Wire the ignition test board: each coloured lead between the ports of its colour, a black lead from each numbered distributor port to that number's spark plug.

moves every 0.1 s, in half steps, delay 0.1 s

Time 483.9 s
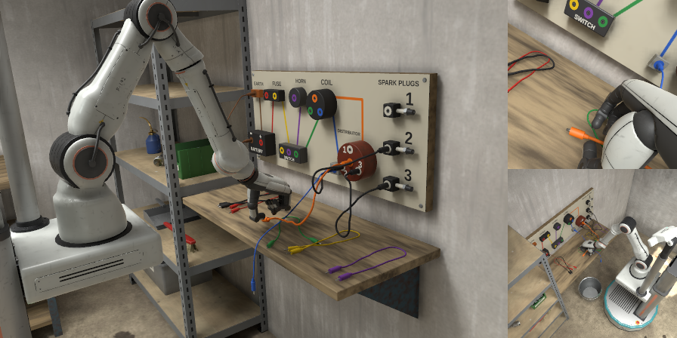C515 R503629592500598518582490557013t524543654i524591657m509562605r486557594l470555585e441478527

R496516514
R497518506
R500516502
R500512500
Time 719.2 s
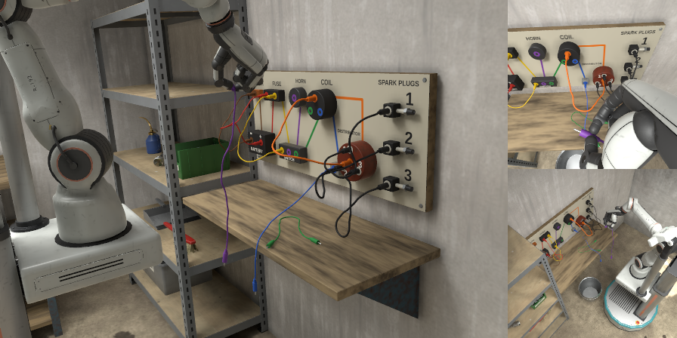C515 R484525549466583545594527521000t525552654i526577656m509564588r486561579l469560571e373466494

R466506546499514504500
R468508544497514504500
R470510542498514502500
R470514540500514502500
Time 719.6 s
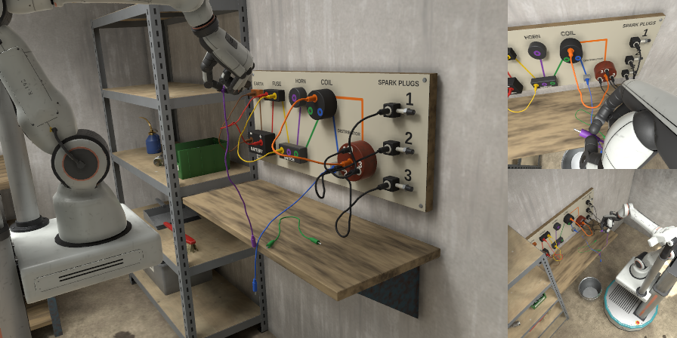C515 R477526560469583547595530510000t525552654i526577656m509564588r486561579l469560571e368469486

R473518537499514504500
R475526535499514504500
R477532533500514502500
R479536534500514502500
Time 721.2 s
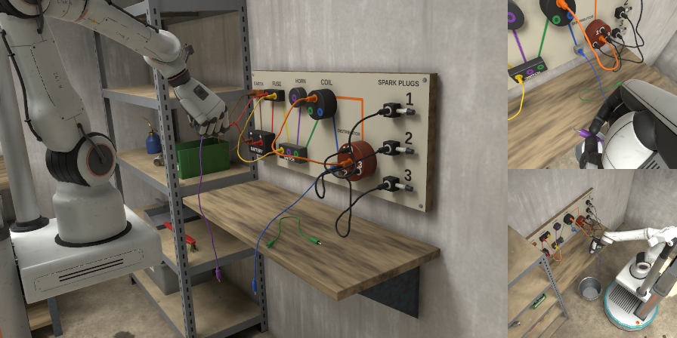C515 R460560593485583554587537467000t525552654i526577656m509564588r486561579l469560571e389465477

R503560551499522506500
R525562554499524506500
R551562555499528506500
R568558553499528506500
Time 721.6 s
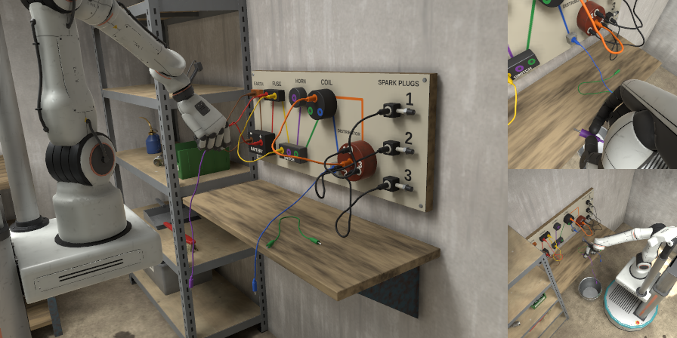C515 R463574605491584554578540451000t525552654i526577656m509564588r486561579l469560571e400462495

R575556554497530506500
R579550555497530506500
R581544557497528504500
R583536560499528504500
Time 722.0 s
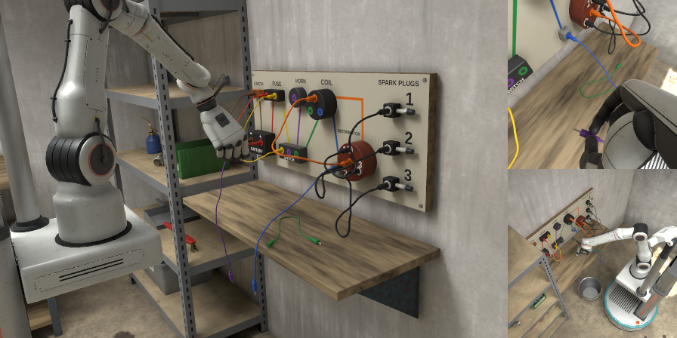C515 R479586618498585552563542435000t525552654i526577656m509564588r486561579l469560571e412466519

R583526562499528504500
R579520559499526504500
R570516552499522504500
R555510540500514502500
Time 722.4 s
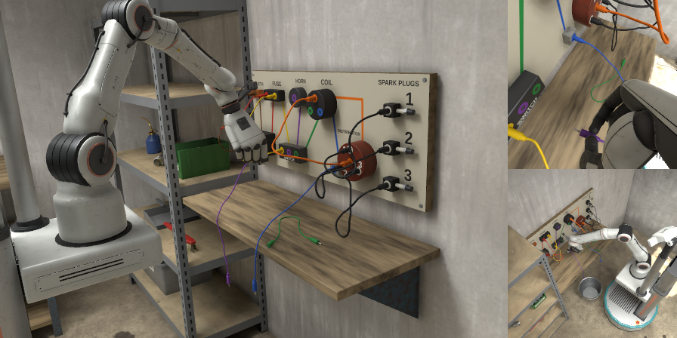C515 R497592632505586550548542423000t525552654i526577656m509564588r486561579l469560571e425477539

R546504530
R528502516502502498500
R512500504
Rt503524487i505478485
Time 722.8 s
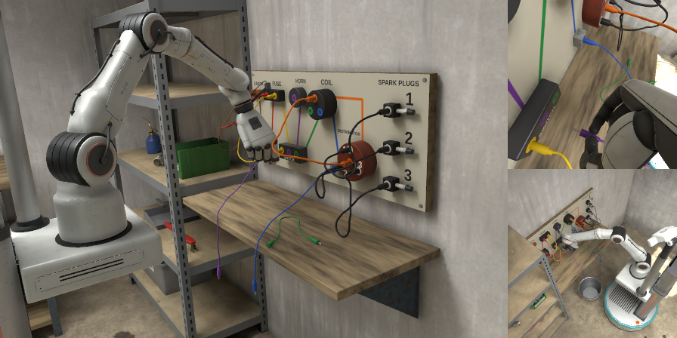C515 R505594638507587550544542421000t525552654i526577656m509564588r486561579l469560571e432485547

Rt502520490i504481488
Rt502515492i503485491m500501498r499501498l500501499
R500498498t501511495i502489494
Rt501510495i502490494m500501499r500501499
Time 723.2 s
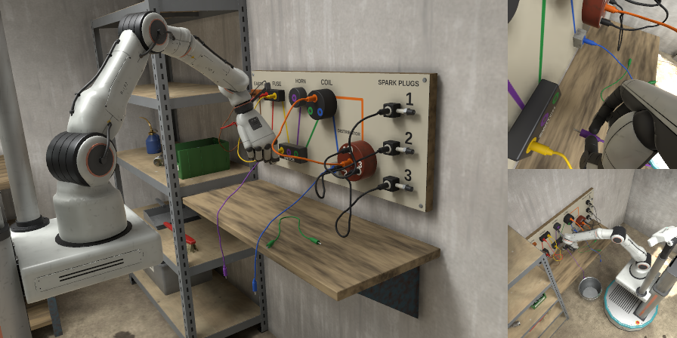C515 R505593638507586550544542421000t525552654i526577656m509565587r485562578l468560571e432485547

Rm500500501r500500501l501499501
hold
hold
hold
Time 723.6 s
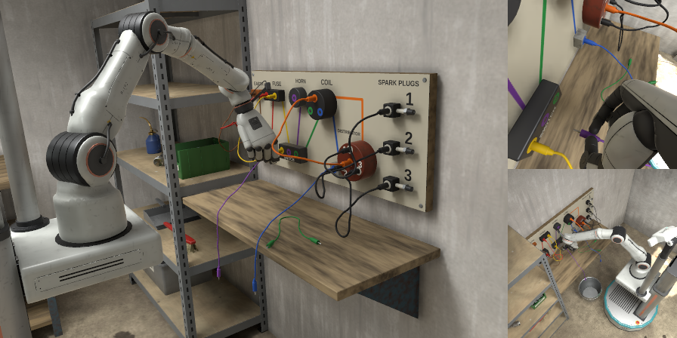C515 R505593638507586550544542421000t525552654i526578656m509565588r486562579l468560571e432485547

hold
hold
Rm500499501
hold
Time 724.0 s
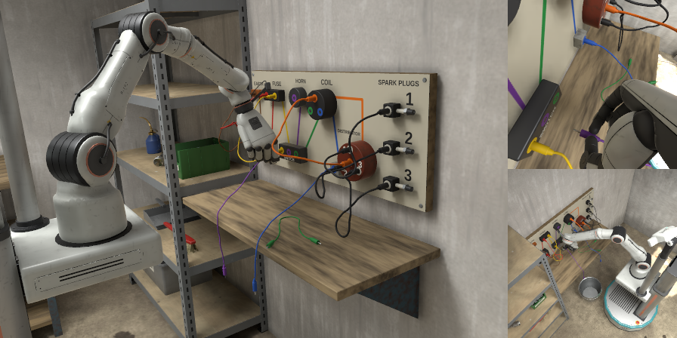C515 R505593638507586550544542421000t525552654i526578656m509565588r486562579l468560571e432485547

hold
hold
hold
hold
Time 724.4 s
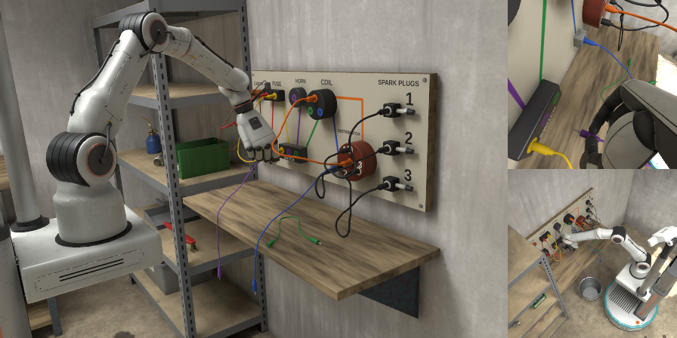C515 R505593638507586550544542421000t525552654i526578656m509564588r486562579l468560571e432485547

hold
hold
hold
hold
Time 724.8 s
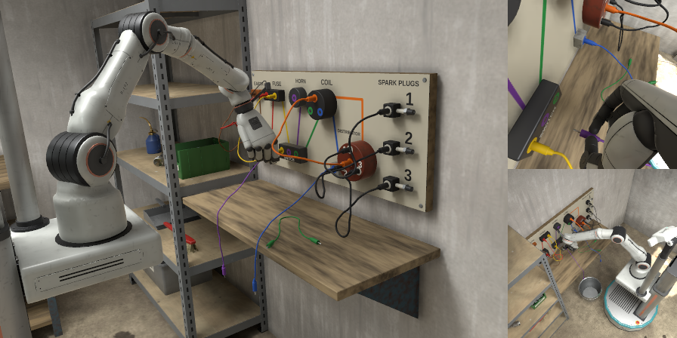C515 R505593638507586550544542421000t525552654i526578656m509564588r485562579l468560571e432485547

hold
hold
hold
hold
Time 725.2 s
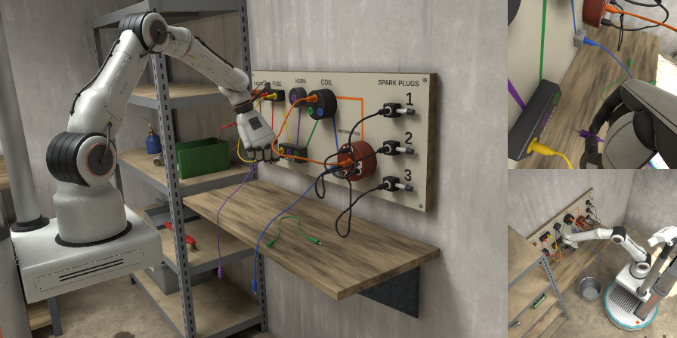C515 R505593638507586550544542421000t525552654i526578656m509564588r485562579l468560571e432485547

hold
hold
hold
hold
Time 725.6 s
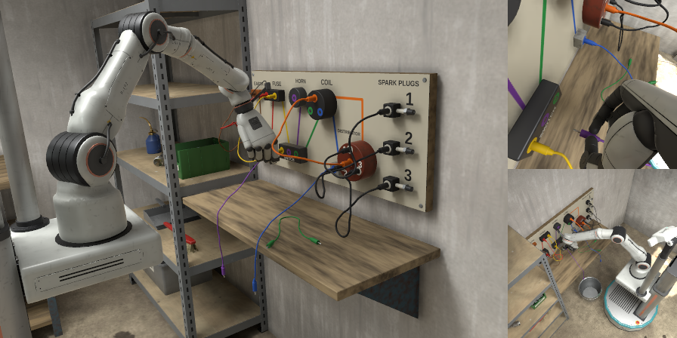C515 R505593638507586550544542421000t525552654i526578656m509564588r485562579l468560571e432485547

hold
hold
hold
hold
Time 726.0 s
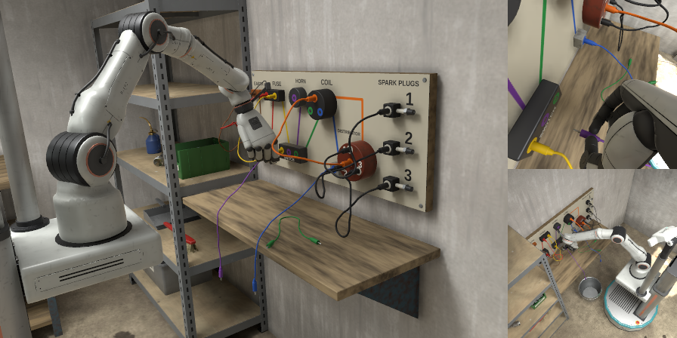C515 R505593638507586550544542421000t525552654i526578656m509564588r486562579l468560571e432485547

hold
hold
hold
hold
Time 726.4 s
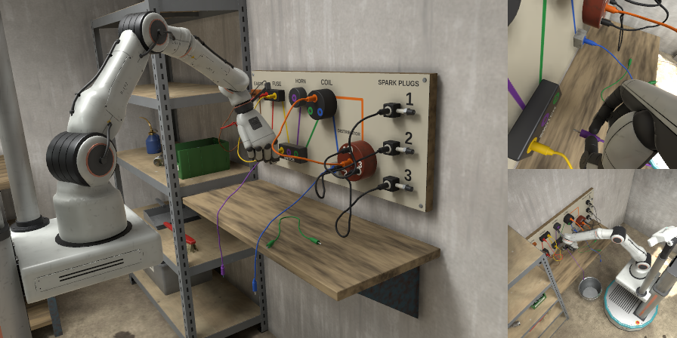C515 R505593638507586550544542421000t525552654i526578656m509564588r486562579l468560571e432485547

hold
hold
hold
hold
